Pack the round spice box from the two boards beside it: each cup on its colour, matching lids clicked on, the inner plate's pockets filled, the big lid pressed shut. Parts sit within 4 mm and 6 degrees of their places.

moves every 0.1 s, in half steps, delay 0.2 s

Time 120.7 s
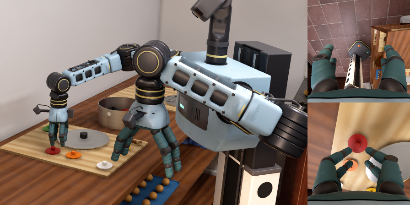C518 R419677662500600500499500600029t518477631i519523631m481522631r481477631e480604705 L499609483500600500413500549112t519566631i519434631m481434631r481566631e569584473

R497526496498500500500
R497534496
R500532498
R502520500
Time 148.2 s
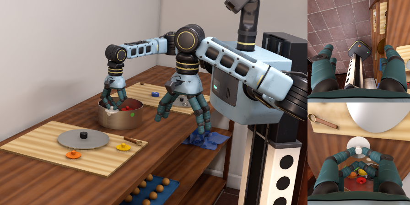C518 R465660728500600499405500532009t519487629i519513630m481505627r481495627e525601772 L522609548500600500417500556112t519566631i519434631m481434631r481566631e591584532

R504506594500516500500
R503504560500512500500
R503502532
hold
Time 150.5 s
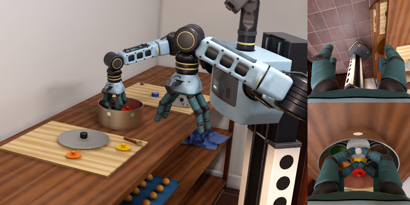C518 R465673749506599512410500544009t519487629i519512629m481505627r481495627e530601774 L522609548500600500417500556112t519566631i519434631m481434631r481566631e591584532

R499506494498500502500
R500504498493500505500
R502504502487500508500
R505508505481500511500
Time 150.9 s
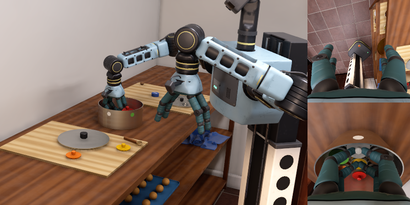C518 R465676749506599512410500544009t519487629i519512629m481505627r481495627e529602774 L522609548500600500417500556112t519566631i519434631m481434631r481566631e591584532

R505510505479500511500
R505514505
R503516504492500503500
R502516502
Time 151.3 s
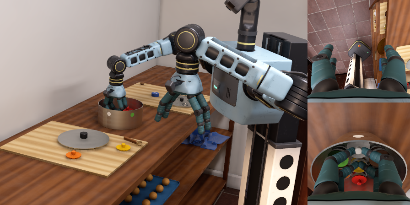C518 R465677749500600502410499544009t519487629i519512629m481505627r481495627e532600775 L522609548500600500417500556112t519566631i519434631m481434631r481566631e591584532

hold
hold
hold
R502506502t500510496i500484492m500489494r500511494
R502500502t500501500i500501500m500499500r500499500
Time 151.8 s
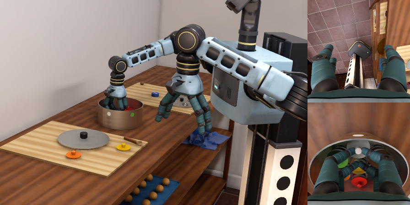C518 R465678749499600499410499544009t519487629i519512629m481505627r481495627e533599776 L522610547500600500417500556112t519566631i519434631m481434631r481566631e591584532

Rt500498500i500502500m500502500r500498500
R502496502t500496500i500504500m500504500r500496500
R502476500t500492500i500507500m500510501r500491501
R502452498t500491501i500509501m500512503r500489503
R501424490t500495501i500506501m500511503r500489503
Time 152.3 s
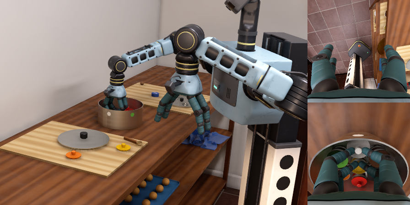C518 R465678749500600500410500544014t519484629i519515629m481507627r481492627e533599776 L522609548500600500417500556112t519566631i519434631m481434631r481566631e591584532

R495410479t500498501m500508502r500492502
R487422453500498500500m500505502
R477446427i500501501m500504501r500497501
R468476393500496498500
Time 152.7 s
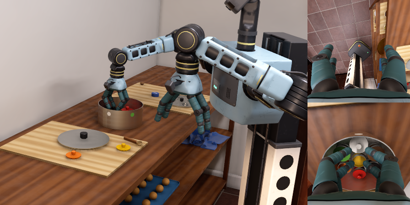C518 R465667748499600500410499544029t519477630i519522630m481519630r481480630e535597776 L522609548500600500417500556112t519566631i519434631m481434631r481566631e591584532

R459494369500494500500e410530454
R454512353500494500500
R454520349500494502500
R456528349500494500500
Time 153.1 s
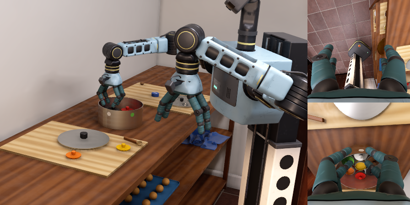C518 R460661732500600500409500543030t519477631i519523631m481523631r481477631e525601772 L522609548500600500417500556112t519566631i519434631m481434631r481566631e591584532

R456532349498494500500
R456534349498494502500
R456536349498494502500e422528382
R456536349500494502500e431522371
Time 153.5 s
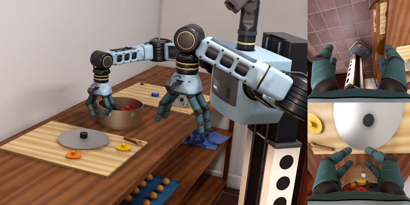C518 R451665707501600500408500539030t519477631i519523631m481523631r481477631e508607758 L522609548500600500417500556112t519566631i519434631m481434631r481566631e591584532

R454534351500494502500
R457532357499494504500
R461530368499494504500
R471524395
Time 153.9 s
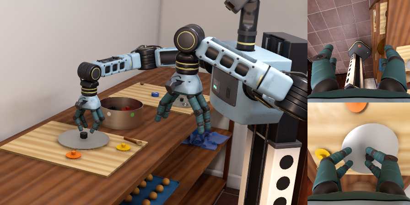C518 R443671681501600501407501536030t519477631i519523631m481523631r481477631e495612736 L522609548500600500417500556112t519566631i519434631m481434631r481566631e591584532

R479518424
R488510459498498502500
hold
hold
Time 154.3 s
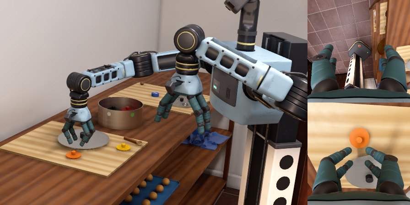C518 R437675661501600501406500534030t519477631i519523631m481523631r481477631e491614715 L522610547500600500417500556112t519566631i519434631m481434631r481566631e591584532

hold
hold
R502500502
hold
